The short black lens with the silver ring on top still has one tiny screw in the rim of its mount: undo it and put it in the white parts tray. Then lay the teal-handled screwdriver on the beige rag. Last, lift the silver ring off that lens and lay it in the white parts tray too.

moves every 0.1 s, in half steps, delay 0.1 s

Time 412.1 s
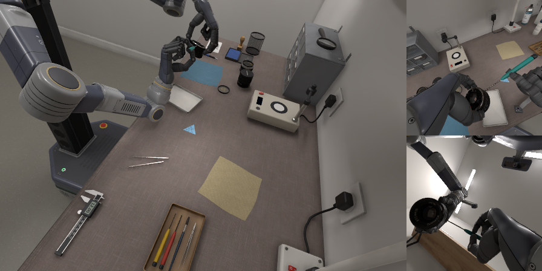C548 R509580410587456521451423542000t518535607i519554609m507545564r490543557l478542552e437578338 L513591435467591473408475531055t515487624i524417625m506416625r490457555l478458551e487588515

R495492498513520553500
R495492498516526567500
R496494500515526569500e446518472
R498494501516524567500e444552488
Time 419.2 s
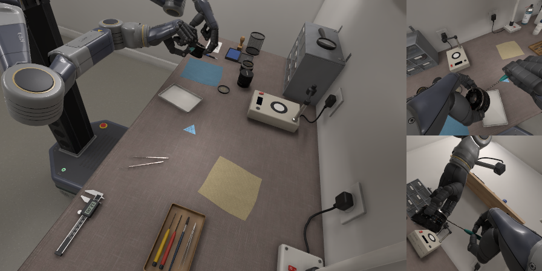C548 R510582410589545488546415524000t518535607i519554609m507545564r490543557l478542552e431578333 L513591435467591473408475531055t515487624i524417625m506416625r490457555l478458551e487588515

R497500499492486464500e479508491
R497500499492486464500
R496500501492486464500
R496500501492488464500
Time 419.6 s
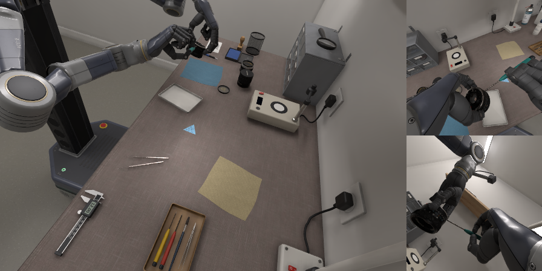C548 R510582410598519496520407532000t518535607i519554609m507545564r490543557l478542552e427580332 L513591435467591473408475531055t515487624i524417625m506416625r490457555l478458551e487587515

R496500501490488465500e507496501
R496500501490486465500
R498500501492486464500
R497500499492488464500
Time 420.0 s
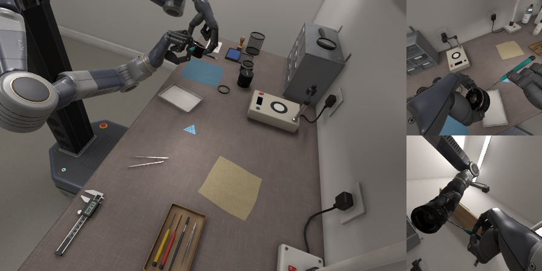C548 R510581411600493505491408539000t518535607i519554609m507545564r490543557l478542552e429580333 L513591435467591473408475531055t515487624i524417625m506416625r490457555l478458551e487588515

R497500499492488464500
R498500501492486464500
R498500501492486464500
R497500499493488466500
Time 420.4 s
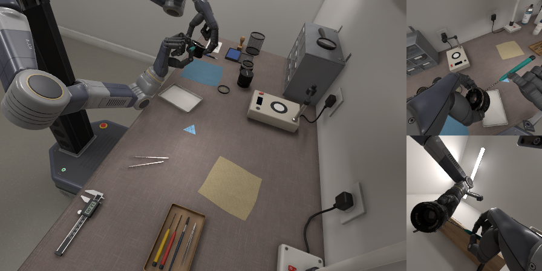C548 R510581411593467516463417541000t518535607i519554609m507545564r490543557l478542552e434580337 L513591435467591473408475531055t515487624i524417625m506416625r490457555l478458551e487587515

R497500499492490469500
R498500501494492481500
hold
hold
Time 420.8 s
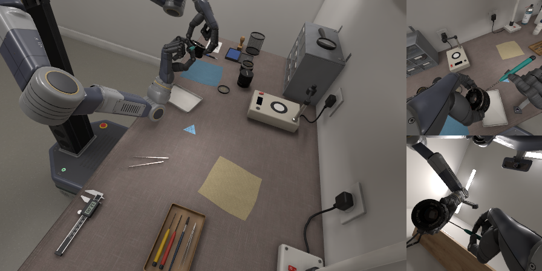C548 R509580411584451525446427541000t518535607i519554609m507545564r490543557l478542552e437581340 L513591435467591473408475531055t515487624i524417625m506416625r490457555l478458551e487587515

hold
hold
R497498499
R497498497
R499496496
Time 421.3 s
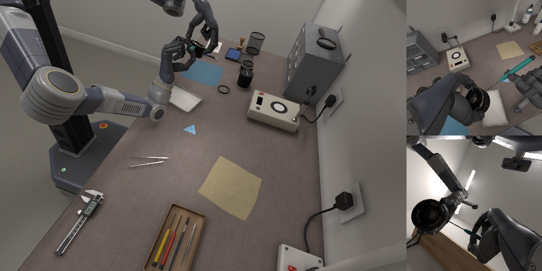C548 R509580411584452524446427541000t518535607i519554609m507545564r490543557l478542552e437581340 L513591435467591473408475531055t515487624i524417625m506416625r490457555l478458551e487588515

R497496497
R497496497
R497498497501502502500
R497496497505508517500
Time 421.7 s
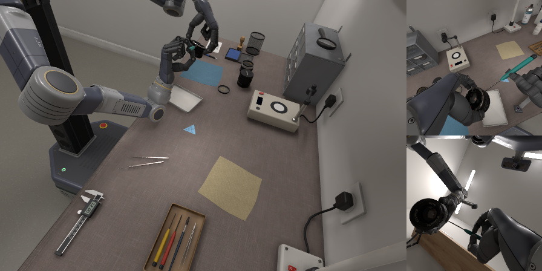C548 R509580410584452524446427541000t518535607i519554609m507545564r490543557l478542552e437580339 L513591435467591473408475531055t515487624i524417625m506416625r490457555l478458551e487588515

R497494497510514535500e472490473
R495492498513522553500
R495492498516526567500
R496494500515526569500e447518474
